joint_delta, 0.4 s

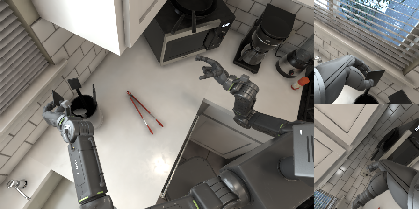R joints 32 4 -30 137 3 -76 113, 490 17 363, 46 89 2, 88 -46 -9, 81, tips 13 -11 103, 20 89 104, 5 90 105, -9 33 56, -18 33 50. L joints -31 103 28 90 57 -40 133, 600 556 293, 82 -26 -51, -20 -97 17, 16, tips 13 -26 104, 20 -54 105, 5 -54 105, -8 -34 55, -18 -33 50. Torso joints 800. Camera 205 422 965, 32 -27 -91, -46 -88 10

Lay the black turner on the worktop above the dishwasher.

Rt500500500i500500500m500500500r500500501l500500500 L500500500500500500500491t500496501i500506500m500505501r500500501l500500501
